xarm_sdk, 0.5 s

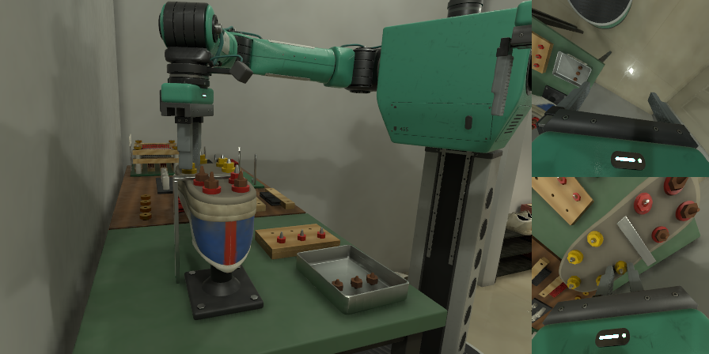R 711 -182 191, 1 0 -100, 80 61 1, 25. L 474 252 295, -1 0 -100, 0 100 0, 110. Camera 1001 299 286, -68 -70 -21, -72 69 4
right.set_servo_cartesian([710.7, -181.7, 191.2, 179.5, 0.4, 127.3])
right.set_gripper_position(194)
left.set_servo_cartesian([473.6, 252.4, 295.2, 180.0, -0.4, -180.0])
left.set_gripper_position(850)

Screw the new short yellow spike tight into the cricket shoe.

right.set_servo_cartesian([710.6, -181.9, 191.2, 180.1, 0.5, 188.9])
left.set_servo_cartesian([473.5, 252.3, 295.3, 179.9, -0.4, -180.0])
